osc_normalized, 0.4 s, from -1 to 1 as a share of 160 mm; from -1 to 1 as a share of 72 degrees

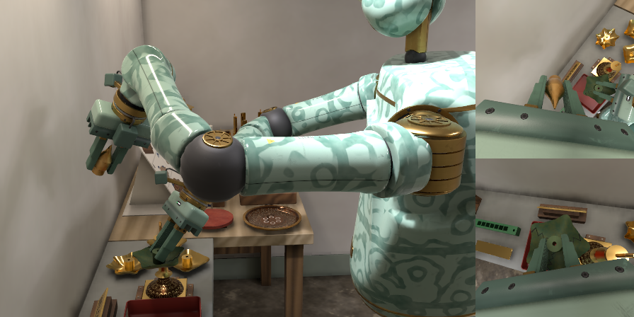R 539 67 166, 51 38 -78, 60 -80 1, 25. L 613 139 377, 54 -9 -84, -70 -60 -39, 29. Base. Camera 161 1074 714, 19 -93 -31, -98 -20 -2

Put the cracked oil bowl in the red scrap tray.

[-0.078, 0.232, -0.403, 0.000, -0.004, 0.048, 1.00, 0.000, 0.000, 0.000, 0.000, 0.000, 0.000, 1.00, 0.000, 0.000, 0.000]
